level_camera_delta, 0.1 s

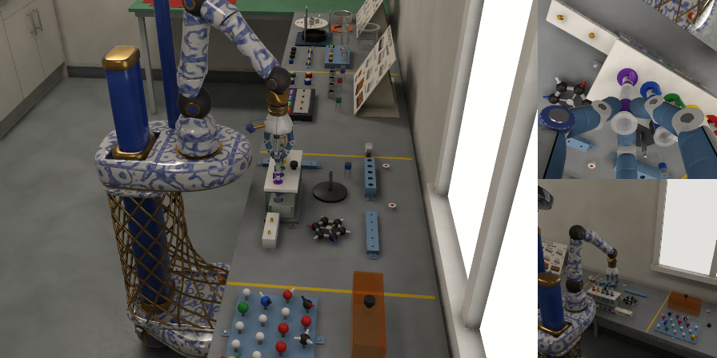R 14 941 1557, -1 100 -1, 11 1 99, 10, tips 0 -15 146, 10 5 146, -11 6 146. Base. Camera 1173, -1 55 83, 100 1 0

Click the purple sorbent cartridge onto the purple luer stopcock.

R500507503500500500490t500518491i482487487m517488489 B500500500
